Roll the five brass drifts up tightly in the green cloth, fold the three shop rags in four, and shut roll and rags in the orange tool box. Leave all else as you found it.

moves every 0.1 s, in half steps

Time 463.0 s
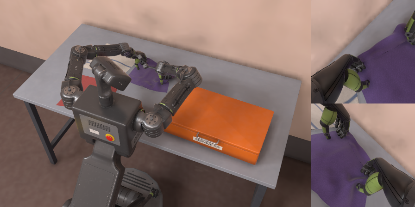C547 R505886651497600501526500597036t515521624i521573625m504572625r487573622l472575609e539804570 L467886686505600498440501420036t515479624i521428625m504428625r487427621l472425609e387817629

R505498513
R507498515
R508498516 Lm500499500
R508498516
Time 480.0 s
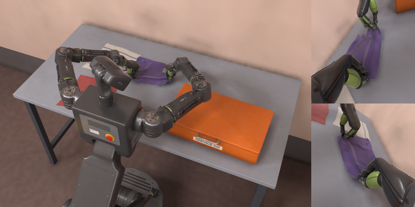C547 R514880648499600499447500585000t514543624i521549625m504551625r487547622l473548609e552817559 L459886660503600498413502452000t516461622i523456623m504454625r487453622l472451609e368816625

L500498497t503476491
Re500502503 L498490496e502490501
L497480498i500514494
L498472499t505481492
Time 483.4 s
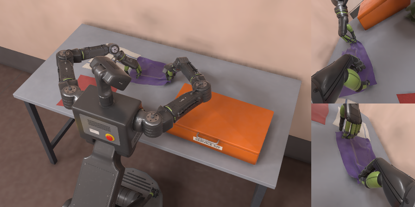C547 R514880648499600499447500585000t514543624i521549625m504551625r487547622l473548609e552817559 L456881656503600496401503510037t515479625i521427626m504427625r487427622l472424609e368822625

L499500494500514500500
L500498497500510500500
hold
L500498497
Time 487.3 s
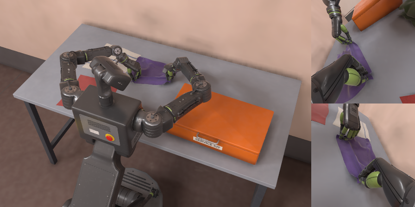C547 R514880648499600499447500585000t514543624i521549625m504551625r487547622l473548609e552817559 L459886655503600496402503517000t514465626i522451625m504451626r487451622l472448609e372825626

Lt503476491i498512495m501506497
Lt504468487i498516493m501507496
hold
hold
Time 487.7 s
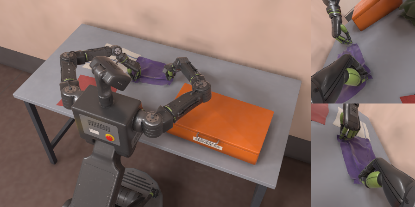C547 R514880648499600499447500585000t513544624i521549625m504550625r487547622l473548609e552817559 L459886655503600496402503517000t514463625i520451625m504451626r487453622l472451609e372825626

Rm500496498
L498504496
Rt503511496i499494497m500497499r500504500l500502500 L498498496i500516493
Rm500498499l500504500 L500490497e503490502
L500480497
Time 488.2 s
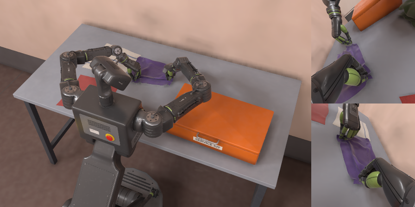C547 R514880648499600499447500585000t513544624i521550625m504550625r487550622l473550609e552817559 L459885655502600496402503518000t514463625i520451625m504451625r487453622l472451609e372824626

Rt503513495i499492497m501497498 L500472497
Rt502507498i499495499m500498499 L500474497
Rt501502499i500498499m500499499 L500480497
Rt501501499i500498499m500499500 L500484497
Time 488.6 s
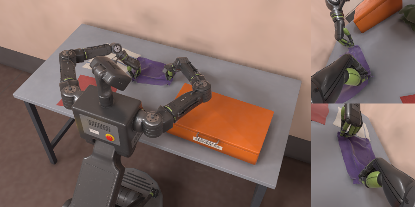C547 R514880648499600499447500585000t514544624i521551626m504550625r487551622l473552609e552817559 L459880655502600496402503518000t515462625i520450625m504452625r487453622l472451609e371822626

Rt501501499 L500488500
Rt501503499
L500498497
hold
L500498497
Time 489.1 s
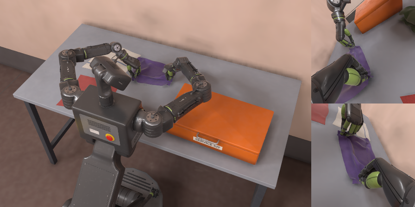C547 R514880648499600499447500585000t514543624i522551626m504550625r487551622l473552609e552817559 L459879655502600496402503518000t515462625i520450625m504452625r487453622l472451609e371822626

Rm500499499
hold
Rt501501499i499500500m500501500r500502500l499502500
R497498498500498500500t501491500i500509501m500510500r500509500l499507500
Rt500481501i501518501m500517501r500517501l499517501
R494500498500496500500t500479501i500519500m500519500r500519500l500519500
R492502497502496501500t500485500i500514499m500513500
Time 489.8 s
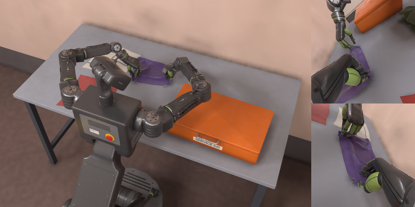C547 R513880648499600499446500584024t514527624i522567626m504566626r487566623l471567610e552818560 L459879655502600496402503518000t515462625i520450625m504452625r487453622l472451609e371822626

R492502497502496501500l501507499
R494500498t501498500
R493500500500496500500t501500500i499500500m500501500
R494500498
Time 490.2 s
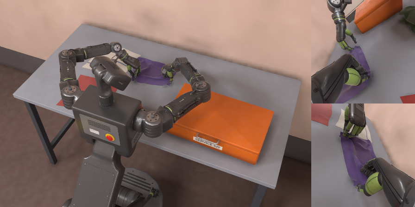C547 R512881648498600499444500583037t515521624i522573625m504572625r487573622l472574609e552819560 L459879655502600496402503518000t515462625i520450625m504452625r487453622l472451609e371822626

R497498498
hold
hold
R500498497
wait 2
R498502499
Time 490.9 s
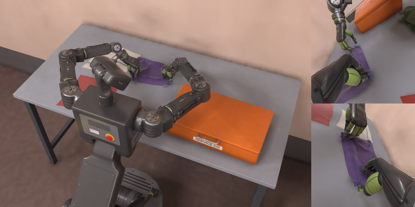C547 R511881648498600499443500582036t515521624i521572625m504572625r487573622l472574609e551819560 L459879655502600496402503518000t515462625i520450625m504452625r487453622l472451609e371822626

R498506499e495500507
R498510499
R500512500
R497514500
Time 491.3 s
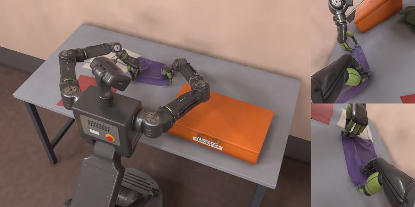C547 R511883648498600499443500582036t515521624i521572625m504572625r487573622l472574609e551819561 L459879655502600496402503518000t515462625i520450625m504452625r487453622l472451609e371822626

R497514500
R500512500
R498510499
R498508499
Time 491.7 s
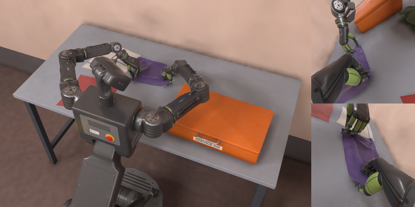C547 R511886649498600499443500582036t515521624i521572625m504572625r487573622l472574609e550821561 L459879655502600496402503518000t515462625i520450625m504452625r487453622l472451609e371822626

R498504499
hold
hold
Rt500504500i500495500m500495500r500494500l500495500
R498502499
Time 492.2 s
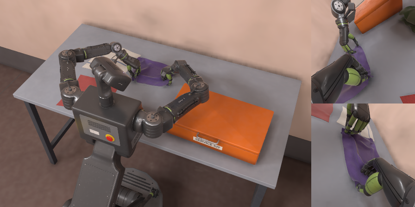C547 R511887649498600499443500582035t515521624i521571625m504571625r487572622l472573609e550822562 L459879655502600496402503518000t515462625i520450625m504452625r487453622l472451609e371822626

Rt500504500i500495500r500494500l500495500
Rt500504500i500495500m500495500r500494500l500495500
Ri500495500r500494500l500495500
Rt500504500i500494500m500495500r500494500l500495500
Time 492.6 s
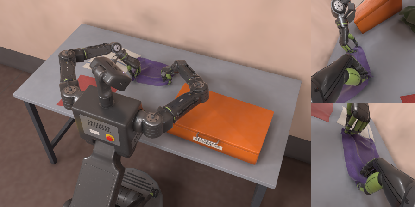C547 R510887649498600499443500582025t515525624i521566626m504565625r487564622l472567609e550822562 L459879655502600496402503518000t515462625i520450625m504452625r487453622l472451609e371822626

Rt500504500i500494500m500495500r500494500l500495500
Rt500504500i500494500m500495500r500494500l500495500
Rt500504500i500494500m500495500r500494500l500495500
Rt500504500i500494500m500495500r500494499l501495500
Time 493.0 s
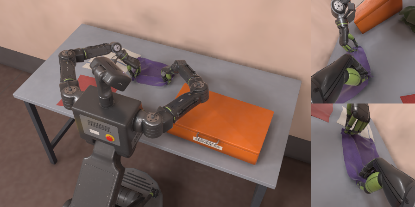C547 R510887649498600499443500582014t515529624i521558626m504559625r487556622l472560609e550822562 L459879655502600496402503518000t515462625i520450625m504452625r487453622l472451609e371822626

Rt500505500i500493499m500495500r500494499l501495500
R502504497t500505500i500493499m500495500r500494500l500495500
Rt500505500i500494499m500495500r500495500l500495500
Rt500505500i500495499m500495500l500495500
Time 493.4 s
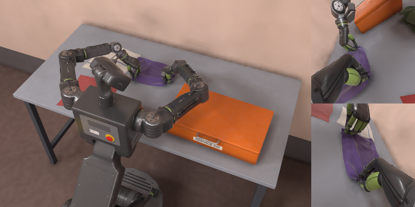C547 R510887649498600499443500582003t516534624i521551625m504553625r487549622l472554609e550822562 L459879655502600496402503518000t515462625i520450625m504452625r487453622l472451609e371822626

Rt499506500m500495500l500495500
Rt499503500i500497499m500497500
Rt500512496i499493498m500497498
Rt502523491i498488495m501494496
Rt503529487i498484493m501492495
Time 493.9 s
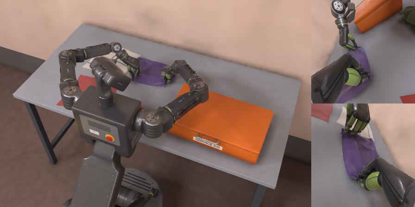C547 R510887649498600499443500582000t515536625i520550626m504549625r487547621l472549609e550822562 L459879655502600496402503518000t515462625i520450625m504452625r487453622l472451609e371822626

Rt503528488m501492496
hold
R501504498
hold
R498504499
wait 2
